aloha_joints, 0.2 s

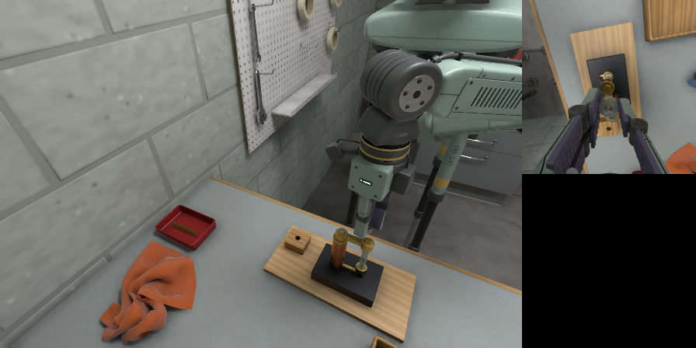R joints -53 121 75 92 -122 -102 -127, 697 -5 192, 0 1 -100, 99 -17 0, 23. Torso joints 618. Base. Camera 1053 34 559, -64 -47 -61, -54 84 -7
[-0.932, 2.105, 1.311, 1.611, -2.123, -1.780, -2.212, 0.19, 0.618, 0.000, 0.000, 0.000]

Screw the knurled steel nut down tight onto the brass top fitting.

[-0.865, 2.078, 1.295, 1.620, -2.104, -1.785, -2.577, 0.15, 0.618, 0.000, 0.000, 0.000]
